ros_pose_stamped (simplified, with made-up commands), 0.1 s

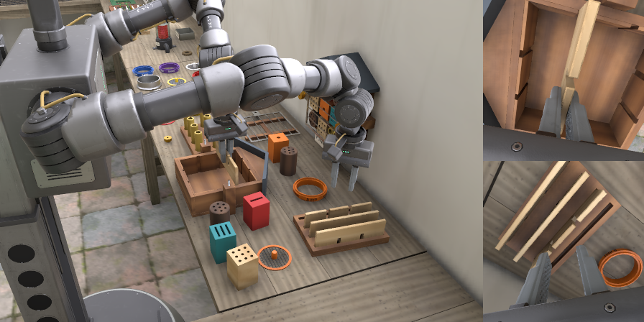R 683 -199 943, 0 0 -100, -82 57 0, 32. L 436 47 906, 1 0 -100, -99 -11 -1, 7. Base. Camera 231 -1013 1585, 19 82 -54, 97 -23 0
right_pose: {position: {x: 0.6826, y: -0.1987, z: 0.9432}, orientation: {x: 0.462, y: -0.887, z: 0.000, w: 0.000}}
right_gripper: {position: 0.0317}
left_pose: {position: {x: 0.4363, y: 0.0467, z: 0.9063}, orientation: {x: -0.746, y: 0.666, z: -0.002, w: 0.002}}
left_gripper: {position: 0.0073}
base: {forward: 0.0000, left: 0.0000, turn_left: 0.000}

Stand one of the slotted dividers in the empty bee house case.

right_pose: {position: {x: 0.6828, y: -0.1987, z: 0.9432}, orientation: {x: 0.462, y: -0.887, z: 0.000, w: 0.000}}
left_pose: {position: {x: 0.4365, y: 0.0466, z: 0.9031}, orientation: {x: -0.745, y: 0.667, z: -0.002, w: 0.002}}
left_gripper: {position: 0.0000}
